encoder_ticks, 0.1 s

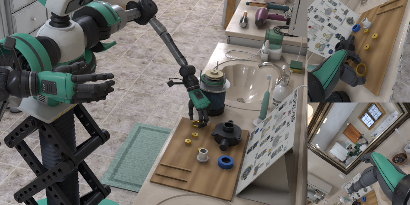R joints 21 51 40 117 -80 67 -111, 426 -334 585, 31 95 -4, 95 -31 6, 96, tips 15 -12 123, 21 106 124, 4 106 125, -13 107 122, -28 104 102. L joints 84 89 -117 103 102 -16 -30, 411 398 31, 2 -1 -100, -88 47 -3, 55, tips 15 -12 124, 24 -81 125, 7 -82 125, -10 -40 66, -21 -39 59. Torso joints 283. Base. Camera 1015 -1106 1077, -41 75 -51, 87 50 4
2282,2631,2498,3377,1135,2816,781,96,15,-12,123,21,106,124,4,106,125,-13,107,122,-28,104,102,3000,3056,717,3218,3212,1864,1710,55,15,-12,124,24,-81,125,7,-82,125,-10,-40,66,-21,-39,59,283,0,0,2048

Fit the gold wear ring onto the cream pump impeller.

2282,2631,2498,3378,1135,2816,781,96,15,-12,123,21,106,124,4,106,125,-13,107,122,-28,104,102,2991,3047,713,3209,3227,1879,1694,55,15,-12,124,24,-82,125,7,-82,125,-10,-40,65,-21,-39,59,283,0,0,2048
